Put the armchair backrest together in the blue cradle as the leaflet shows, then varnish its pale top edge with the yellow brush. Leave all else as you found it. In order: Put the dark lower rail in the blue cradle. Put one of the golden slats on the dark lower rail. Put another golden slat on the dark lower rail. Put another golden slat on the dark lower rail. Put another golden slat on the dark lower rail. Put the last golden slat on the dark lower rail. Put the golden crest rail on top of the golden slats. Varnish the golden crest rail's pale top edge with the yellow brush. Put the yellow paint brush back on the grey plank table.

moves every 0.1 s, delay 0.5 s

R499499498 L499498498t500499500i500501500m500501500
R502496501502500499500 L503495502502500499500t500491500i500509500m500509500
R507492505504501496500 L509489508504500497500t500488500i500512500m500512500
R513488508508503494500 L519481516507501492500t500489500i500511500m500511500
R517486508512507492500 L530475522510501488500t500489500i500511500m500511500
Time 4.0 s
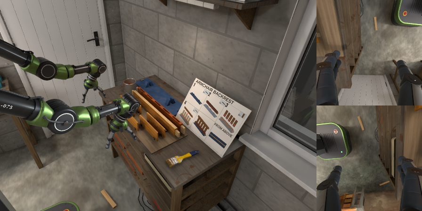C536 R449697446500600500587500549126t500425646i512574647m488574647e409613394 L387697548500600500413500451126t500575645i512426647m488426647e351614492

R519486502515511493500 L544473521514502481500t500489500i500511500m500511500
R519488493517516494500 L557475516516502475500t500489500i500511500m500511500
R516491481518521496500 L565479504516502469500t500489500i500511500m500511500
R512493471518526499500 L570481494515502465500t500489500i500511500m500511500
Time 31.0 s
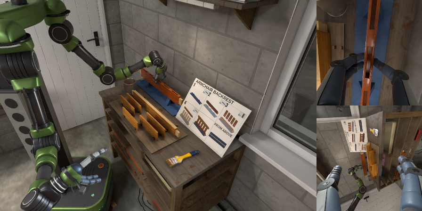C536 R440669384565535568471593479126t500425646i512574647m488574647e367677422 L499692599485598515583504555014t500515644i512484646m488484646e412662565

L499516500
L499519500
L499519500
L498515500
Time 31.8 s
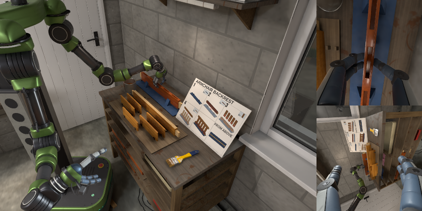C536 R440669384565535568471593479126t500425646i512574647m488574647e367677422 L499701599485598515583504555014t500515644i512484646m488484646e410663564

hold
L498502500t500483493i500516494m500516494
Lt500494498i500506498m500506498
Lt500501500i500499500m500499500
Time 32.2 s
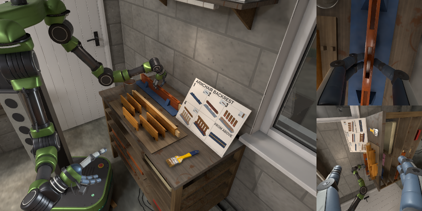C536 R440669384565535568471593479126t500425646i512574647m488574647e367677422 L499705599485598515583504555014t500515644i512484646m488484646e409664564

Lt500502500i500498500m500498500
Lt500503500i500497500m500497500
R499499501 Lt500503500i500496500m500496500
Lt500505500i500495500m500495500
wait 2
Lt500502501
L500497501t500503501i500498500m500497500
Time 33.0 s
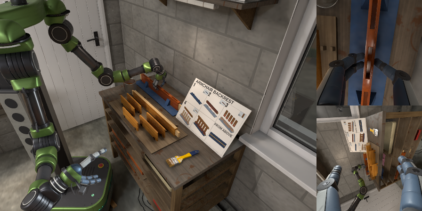C536 R440669384565535568471593479126t500425646i512574647m488574647e367677422 L499705599485598515583504555019t500518645i512482646m488482646e409664564

L500488501i500498500m500498500
L498476500t500502500
L493463497
L485457492499500499500t500495500i500504500m500504500
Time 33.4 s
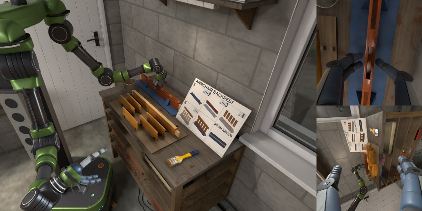C536 R440669384565535568471593479126t500425646i512574647m488574647e367677422 L499705599485598515583504555029t500523645i512477647m488477646e409664564

L471464483498499498500i500505500m500505500
L457476475498499496500t500495500i500505500
L448486470498500496500t500497499i500502500m500502500
L445490468497500496500t500492498i500505499m500505499
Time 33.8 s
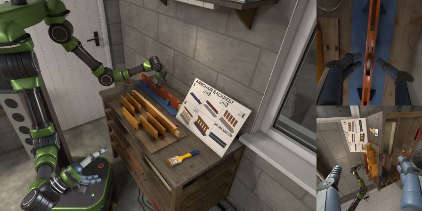C536 R440669384565535568471593479126t500425646i512574647m488574647e367677422 L499701599485598515583504555033t500526646i512475647m488475647e410664564

L444492467497500496500t500498500i500501500m500501500
L444493467497500496500t500495499i500504499m500504499
L444493467497500496500t500503501i500499500m500499500
L444492467497500496500
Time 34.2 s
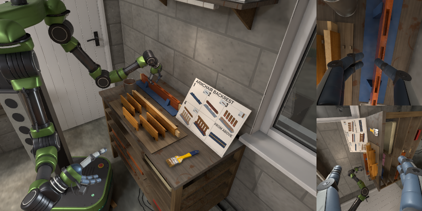C536 R440669384565535568471593479126t500425646i512574647m488574647e367677423 L489689592489599513583502556024t500521646i512480647m488480646e404667562

L444492467497499495500m500499501
L444493468497499495500
L445497468496500496500
L447502470496500496500
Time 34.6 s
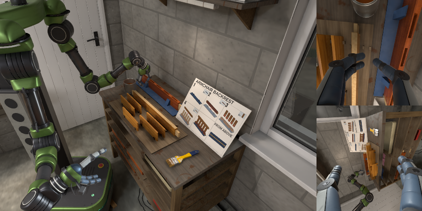C536 R440669384565535568471593479126t500425646i512574647m488574647e367677422 L470686580495599510583498555016t500516645i512483646m488483646e387675557

L456516475497500497500
L467528481498500498500
L480532489
L490528495
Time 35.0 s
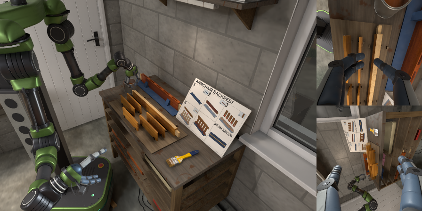C536 R440669384565535568471593479126t500425646i512574647m488574647e367677422 L451683568502600507583494556021t500519645i512481646m488481647e368679554

L496517499
L499508501
hold
hold
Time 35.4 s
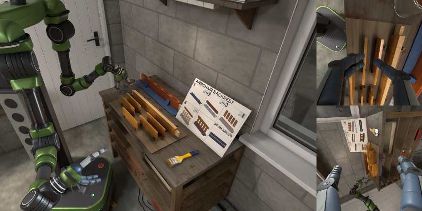C536 R440669384565535568471593479126t500425646i512574647m488574647e367677422 L437689559505600505583493556021t500519645i512481646m488482647e348679555

hold
hold
hold
L499500501
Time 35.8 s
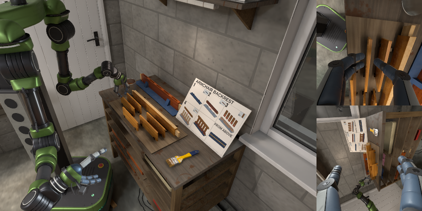C536 R440669384565535568471593479126t500425646i512574647m488574647e367677422 L436695559505600504583493556021t500519645i512481646m488482647e341678556

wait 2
L499507501
L499514501
L499519501
L499520501
L499519501
L499517500
hold
L499505500
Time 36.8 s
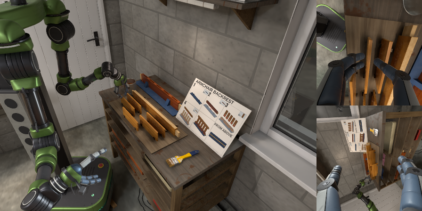C536 R440669384565535568471593479126t500425646i512574647m488574647e367677422 L436697559505600504583494556021t500519645i512481646m488482647e340678556

L499501501
Lt500496500i500503501m500505500
Lt500495500i500504501
Lt500495500i500504500m500506500
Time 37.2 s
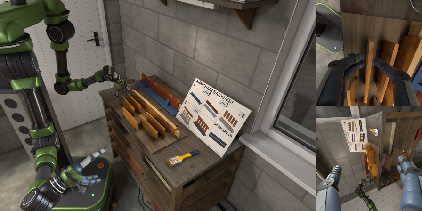C536 R440669384565535568471593479126t500425646i512574647m488574647e367677422 L436704559505600504583494556021t500519645i512481646m488482647e337677557

Lt500495500i500506500m500506500
Lt500495500i500506500m500506500
Lt500495500i500505500m500506500
Lt500501500i500506500m500501500
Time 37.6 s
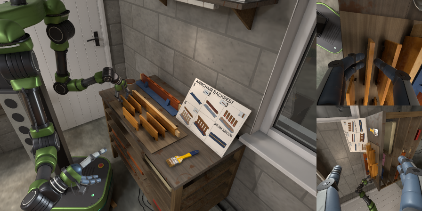C536 R440669384565535568471593479126t500425646i512574647m488574647e367677422 L436705559505600504583493556019t500519645i512482646m488482647e337677557

Lt500495498i500504498m500505498
Lt500486493i500510495m500511494
Lt500477488i500515492m500517492
Lt500476487i500517492m500519491
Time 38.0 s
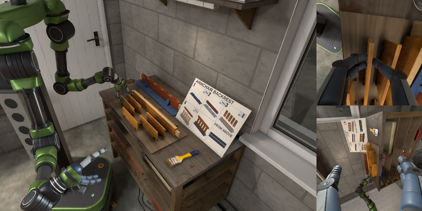C536 R440669384565535568471593479126t500425646i512574647m488574647e367677422 L436705559505600504583493556007t500513646i512488647m488489647e337677557

hold
Lt500478488
hold
hold
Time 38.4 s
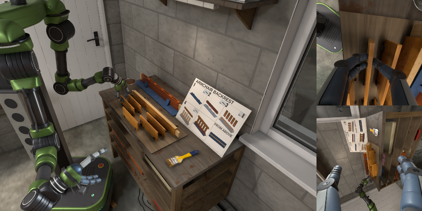C536 R440669384565535568471593479126t500425646i512574647m488574647e367677422 L436706559505600504583493556004t500512645i512490646m488490647e337677557

L500487501
L500473500
L501456499503499501500
L502445497506499504500
L504438497509499507500
L506436500511499509500
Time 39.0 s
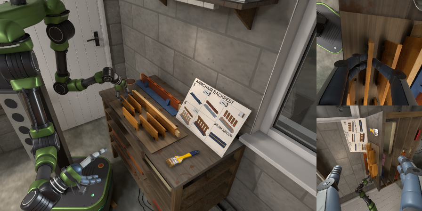C536 R440669384565535568471593479126t500425646i512574647m488574647e367677422 L436706559505600504583494556003t500511645i512490646m488490647e337677557

L509443514514499511500
L511453529516499513500
L514464541518498515500t500480489m500520490
L515471547519498515500
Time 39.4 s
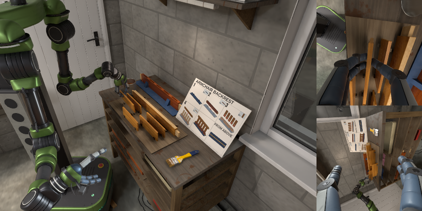C536 R440669384565535568471593479126t500425646i512574647m488574647e367677422 L436693558504600507582493556003t500510644i512490646m488490647e344678556

L517475548519498515500
L519478548519499514500
L520480547519499514500
L521482546519499514500
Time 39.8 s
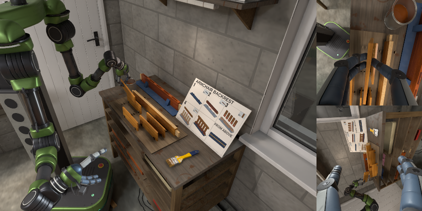C536 R440669384565535568471593479126t500425646i512574647m488574647e367677422 L439673562492597523583494556003t500510644i512490646m488490647e367679552

L521484545519499514500
L522486544519499514500
L523489544520499514500
L524492543520499514500
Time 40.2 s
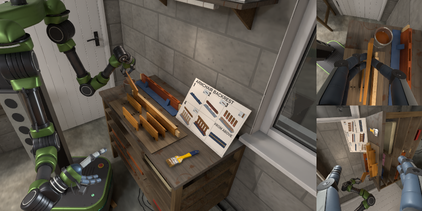C536 R440669384565535568471593479126t500425646i512574647m488574647e367677422 L445664579474587542582497557003t500510644i512490646m488490647e383676552

L524495543519499514500
L525497542519500514500
L524500543519500514500t500480490i500518491
L525502543519500514500
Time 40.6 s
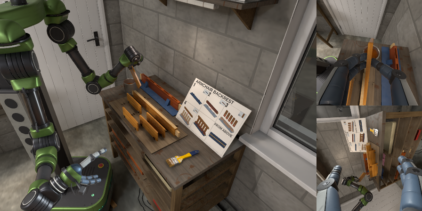C536 R440669384565535568471593479126t500425646i512574647m488574647e367677422 L452657595459570559582498558003t500510644i512490647m488490647e393673553

L524505543519500514500
L525507543519500514500
L524511542518500513500
L521515539517500512500
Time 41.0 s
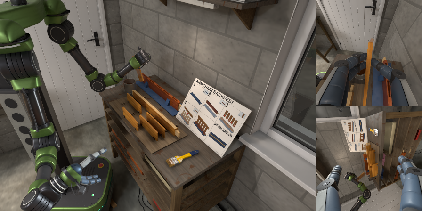C536 R440669384565535568471593479126t500425646i512574647m488574647e367677422 L460654610448546571580500559003t500510644i512490647m488490647e399670556

L515519529512500509500
L508522517507501505500
L503517507
hold
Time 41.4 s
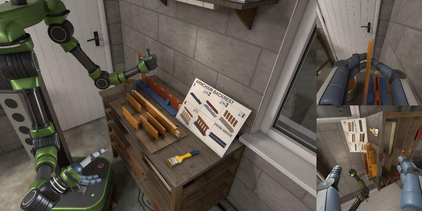C536 R440669384565535568471593479126t500425646i512574647m488574647e367677422 L468655625441519578580500561003t500510644i512490647m488490647e405667560

L499502501
hold
hold
L499501501500498500500t500481491m500521490
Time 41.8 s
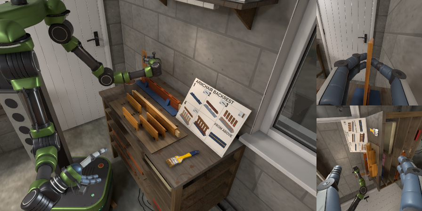C536 R440669384565535568471593479126t500425646i512574647m488574647e367677423 L474660636439500579579500561003t500510644i512490647m488490647e410664564

L499502501500497500500
L499503501500497500500
L499504501
L499505501
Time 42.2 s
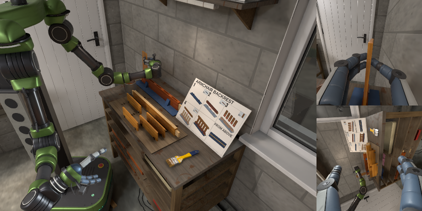C536 R440669384565535568471593479126t500425646i512574647m488574647e367677423 L475662636439499579579500561003t500510644i512490647m488490647e410664564

L499506501
L499508500
L499509500
L499510500
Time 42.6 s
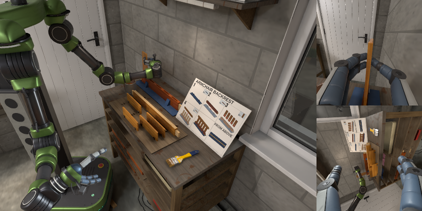C536 R440669384565535568471593479126t500425646i512574647m488574647e367677423 L475663636437499578578500563003t500510644i512490647m488491647e411663565

L499510501
L499509501
L499507501
hold
